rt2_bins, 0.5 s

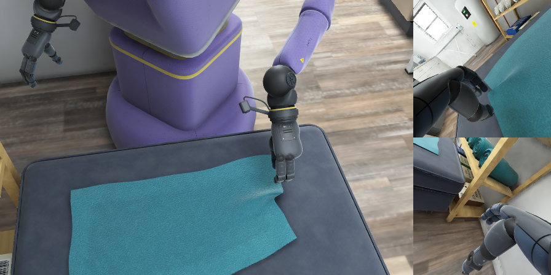R 422 -131 517, 0 0 -100, 100 0 0, 83, tips 17 -11 104, 26 92 107, 7 92 107. L 351 562 523, 12 13 -98, -70 -69 -18, 29, tips 16 -16 106, 26 -61 107, 7 -61 107. Camera 923 760 1341, -53 -36 -77, -57 82 0

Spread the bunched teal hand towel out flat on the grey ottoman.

0 128 128 128 128 128 128 0 128 128 128 128 128 128 128 128 128 200 188 124 122 132 128 175 128 127 128 128 128 128 128 128 128
